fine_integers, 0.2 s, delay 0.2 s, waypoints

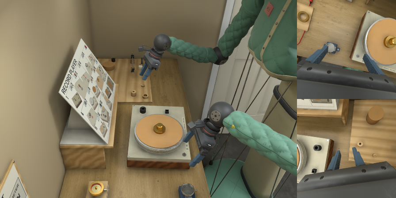R 653 -199 1009, 45 12 -89, 25 -97 0, 37. L 516 338 1008, 42 -1 -91, -1 -100 1, 110. Base. Camera 770 990 1790, -10 -78 -62, -99 10 4
65256,-19919,100883,-29676,-3794,-7306,3661,51626,33814,100825,30618,-91,6684,11000,0,0,0

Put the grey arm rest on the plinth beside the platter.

65178,-20715,100683,-29607,-3925,-7365,3661,51747,32998,101025,30653,-101,6688,11000,-379,-2112,-1233
